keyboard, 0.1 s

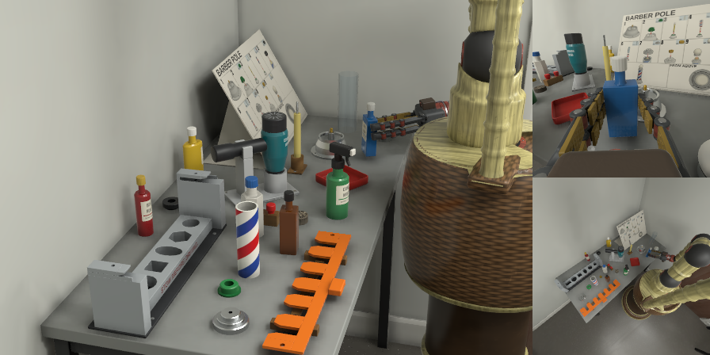R 279 784 2004, -98 14 -13, -13 1 99, 51. Camera 874, -1 42 91, 100 2 0

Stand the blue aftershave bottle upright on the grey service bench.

> f2 s1 x9
